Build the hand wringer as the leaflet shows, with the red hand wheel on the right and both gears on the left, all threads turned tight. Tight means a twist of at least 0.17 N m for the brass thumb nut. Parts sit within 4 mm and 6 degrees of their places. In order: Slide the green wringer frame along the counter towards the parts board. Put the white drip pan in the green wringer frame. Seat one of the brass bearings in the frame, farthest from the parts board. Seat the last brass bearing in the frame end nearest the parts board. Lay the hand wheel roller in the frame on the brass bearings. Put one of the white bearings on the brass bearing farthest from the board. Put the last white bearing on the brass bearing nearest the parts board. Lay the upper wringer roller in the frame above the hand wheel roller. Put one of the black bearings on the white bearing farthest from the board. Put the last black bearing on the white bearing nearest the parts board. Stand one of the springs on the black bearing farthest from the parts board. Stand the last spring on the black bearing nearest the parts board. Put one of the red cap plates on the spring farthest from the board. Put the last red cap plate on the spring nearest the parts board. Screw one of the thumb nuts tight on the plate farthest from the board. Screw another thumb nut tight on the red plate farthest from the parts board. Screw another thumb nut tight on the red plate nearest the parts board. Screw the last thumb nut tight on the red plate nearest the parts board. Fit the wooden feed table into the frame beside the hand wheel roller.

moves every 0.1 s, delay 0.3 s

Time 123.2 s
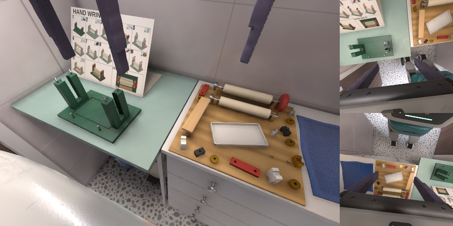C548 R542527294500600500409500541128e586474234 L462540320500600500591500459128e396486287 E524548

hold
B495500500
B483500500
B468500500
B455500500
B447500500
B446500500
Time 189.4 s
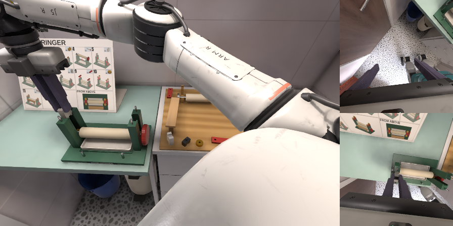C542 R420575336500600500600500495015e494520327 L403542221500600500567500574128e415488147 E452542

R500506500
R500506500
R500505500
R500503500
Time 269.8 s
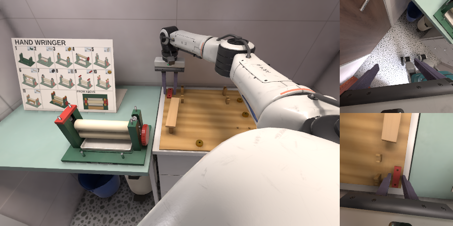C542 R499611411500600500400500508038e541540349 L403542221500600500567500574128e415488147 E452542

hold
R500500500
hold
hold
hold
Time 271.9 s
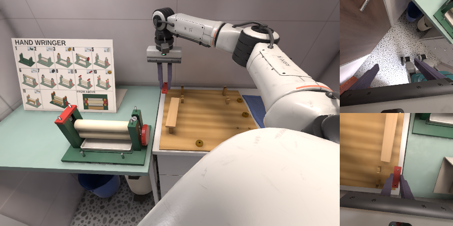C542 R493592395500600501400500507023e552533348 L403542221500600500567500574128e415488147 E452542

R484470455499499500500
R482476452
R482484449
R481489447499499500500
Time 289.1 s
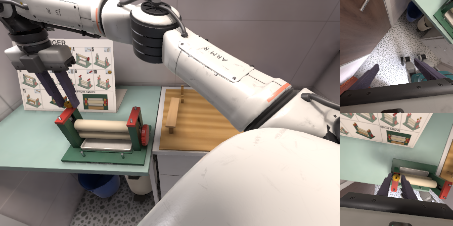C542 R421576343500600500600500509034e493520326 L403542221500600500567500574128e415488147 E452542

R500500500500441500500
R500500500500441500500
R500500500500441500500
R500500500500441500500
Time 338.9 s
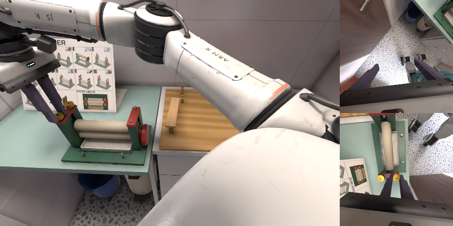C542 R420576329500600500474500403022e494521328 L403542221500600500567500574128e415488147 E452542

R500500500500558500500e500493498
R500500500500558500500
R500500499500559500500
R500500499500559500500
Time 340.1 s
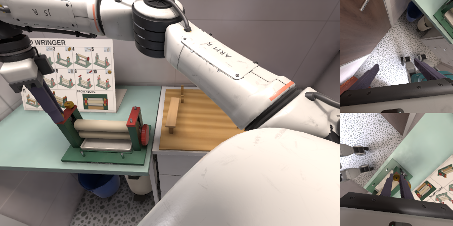C542 R420576329501600500458500591022e494517327 L403542221500600500567500574128e414488147 E452542

R498500500501558500500
R498500501501558500500e502493497
R498500501501559501500
R499500501501559501500
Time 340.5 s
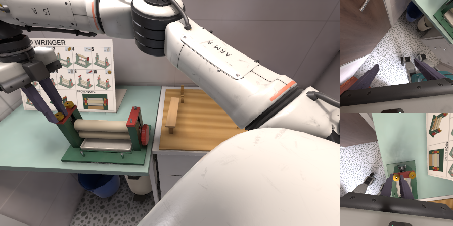C542 R420576329500600500544500590022e494516326 L403542221500600500567500574128e414488147 E452542

R499500501501559500500
R499500501500559500500
R499500501500559500500
R499500501500559500500
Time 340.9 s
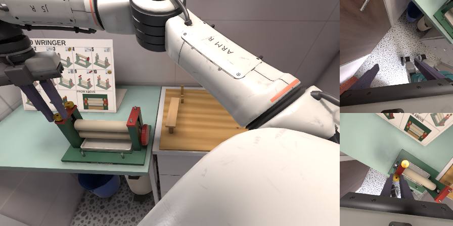C542 R420576329500600500597500524022e495514326 L403542221500600500567500574128e415488147 E452542

R499500501500558500500
R500500501500558500500
R500500501500555500512
R500500501500535500500
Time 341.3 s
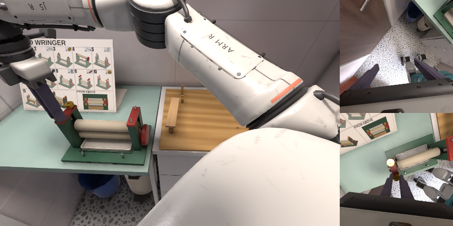C542 R420576329500600500580500440022e495512325 L403542221500600500567500574128e414488147 E452542

hold
hold
R500500500500500500500
hold
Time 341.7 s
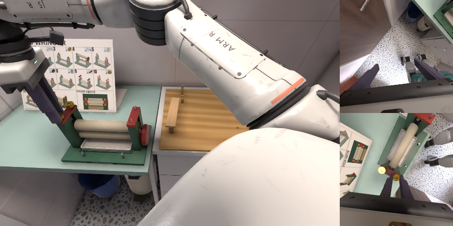C542 R420576329500600500529500404023e495510324 L403542221500600500567500574128e415488147 E452542

hold
hold
R500500500500475500500
R500500500500451500500e501502501
R501501500500442500500
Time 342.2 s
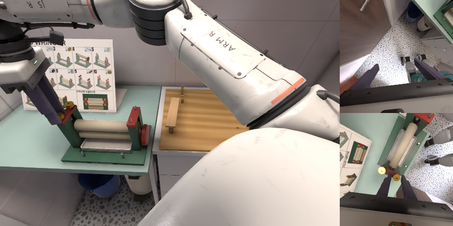C542 R420576329500600500528500404034e495510324 L403542221500600500567500574128e415488147 E452542

R500501500500441500500
R500501500500441500500
R500500500501441500500
R500500500501441500500
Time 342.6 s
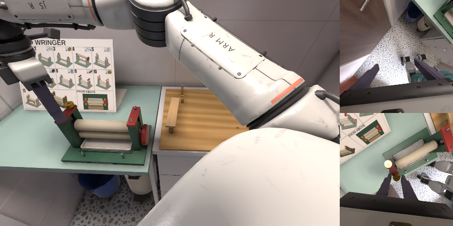C542 R420576329500600500583500444034e495511325 L403542221500600500567500574128e415488147 E452542

R500500500500441500500
R500500500500442500500
R500500500500442500500
R500500500500441500500
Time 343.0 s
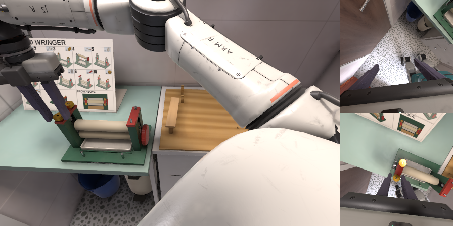C542 R420576329500600500596500529034e495514326 L403542221500600500567500574128e415488147 E452542

R500500500500441500500
R500500500500441500500
R500500500500441500500
R500500500500441500500e500500500
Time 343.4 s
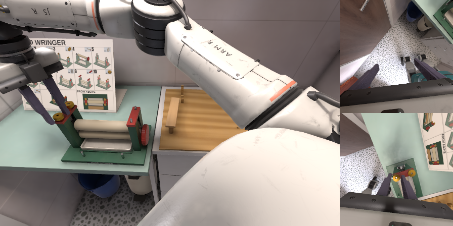C542 R420576329500600500538500592034e494516326 L403542221500600500567500574128e415488147 E452542

R500500500500442500500
R500500500500442500500
R500500500500441500500
R500500500500441500500
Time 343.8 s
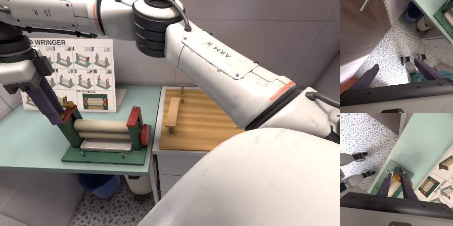C542 R420576329500600500453500588034e494517327 L403542221500600500567500574128e415488147 E452542

R500500500500441500500
R500500500500441500500
R500500500500442499500
R500500500500442499500
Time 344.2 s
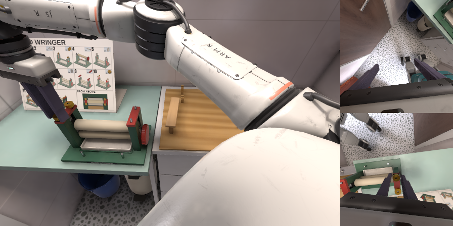C542 R420576329500600500402500520034e494518327 L403542221500600500567500574128e415488147 E452542

R500500500500441500500
R500500500500441500500
R500500500500445500478
R500500500500466500500
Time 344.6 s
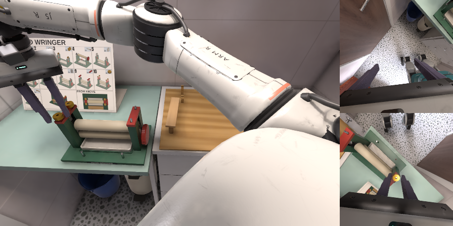C542 R420576329500600500422500437034e494520327 L403542221500600500567500574128e415488147 E452542

R500501500500488500500
hold
R500500500
hold
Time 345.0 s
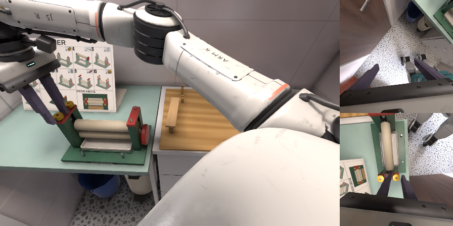C542 R420576329500600500475500403034e494521327 L403542221500600500567500574128e415488147 E452542

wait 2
R500500500500525500500
R500500500500550500500
R500500500500559500500e502495500
R500500500500559500500
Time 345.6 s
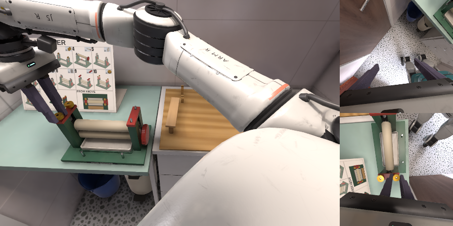C542 R420576329500600500471500404024e494521327 L403542221500600500567500574128e415488147 E452542

R500500500500560500500
R500500500500560500500
R500500500500560500500
R500500500500560500500
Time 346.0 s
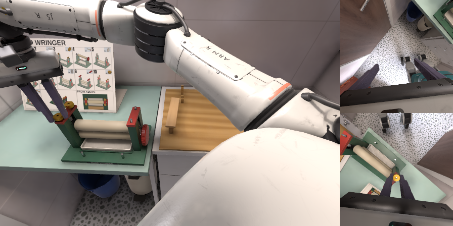C542 R420576329500600500408500461024e494520327 L403542221500600500567500574128e415488147 E452542

R499500500500559500500
R499500500500559500500
R499500500500560500500e501494498
R499500500500560500500
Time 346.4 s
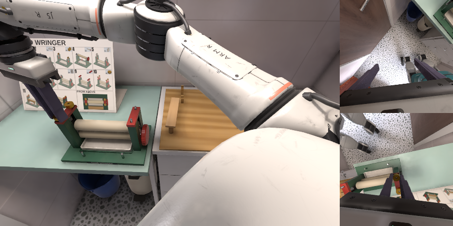C542 R420576329500600500412500548024e494519327 L403542221500600500567500574128e414488147 E452542

R499500500500560500500
R499500500500560500500
R499500500500560500500
R499500500500560500500
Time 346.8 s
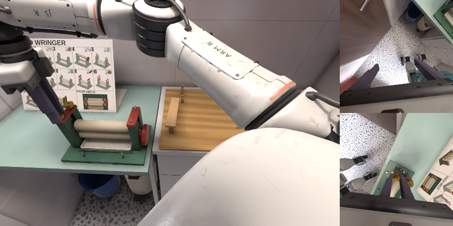C542 R420576329500600500482500598024e495517327 L403542221500600500567500574128e414488147 E452542

R499500500500560500500
R499500500500559500500
R499500500500559500500
R499500501500560500500e500491496
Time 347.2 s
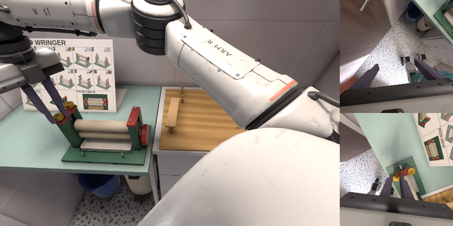C542 R420576329500600500566500575024e494516326 L403542221500600500567500574128e414488147 E452542

R499500501500560500500
R499500501501556500510
R500500501501535500500
R500500501500513500500
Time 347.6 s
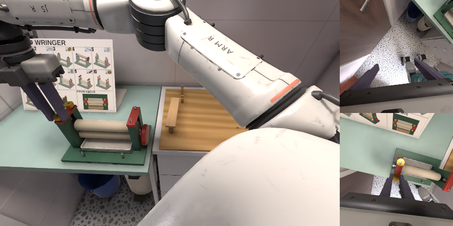C542 R420576329500600499600500495024e495513325 L403542221500600500567500574128e414488147 E452542

R500500501500502500500
hold
hold
hold
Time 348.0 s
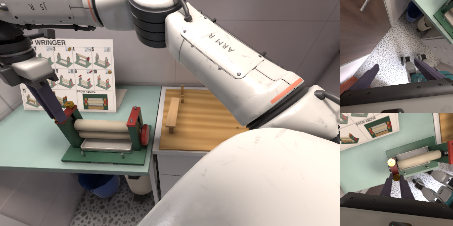C542 R420576329500600500589500454024e495511325 L403542221500600500567500574128e415488147 E452542

R500500500
hold
hold
hold
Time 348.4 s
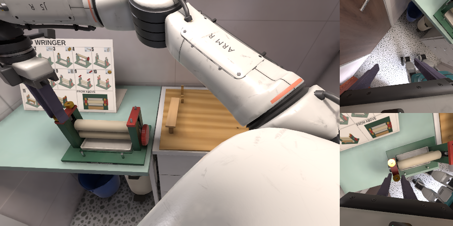C542 R420576329500600500589500454034e495511325 L403542221500600500567500574128e415488147 E452542

R500500500500476500500
R500500500500452500500
R500500500500443500500
R500500500500443500500
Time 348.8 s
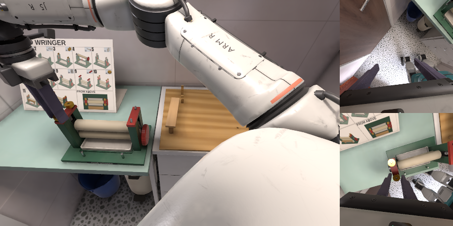C542 R420576329500600500591500458034e495511325 L403542221500600500567500574128e415488147 E452542

R500500500500443500500
R500500500500443500500
R500500500500443500500
R500501500500443500500
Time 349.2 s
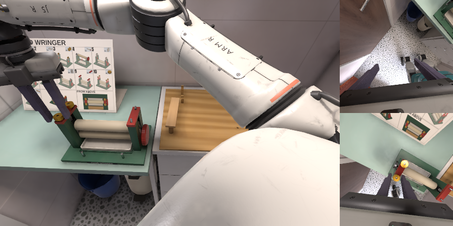C542 R420576329500600500592500540034e495514326 L403542221500600500567500574128e415488147 E452542

R500500500500442500500
R500500500500442500500
R500500500500443500500
R500500500500443500500
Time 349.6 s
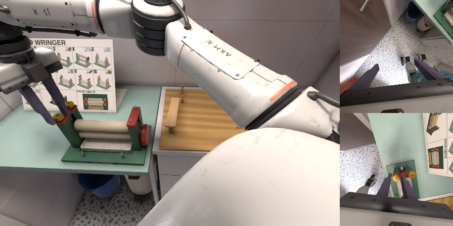C542 R420576329500600500529500596034e494516326 L403542221500600500567500574128e415488147 E452542

R500500500500443500500
R500500500500443500500
R500500500500443500500
R500500500500442500500
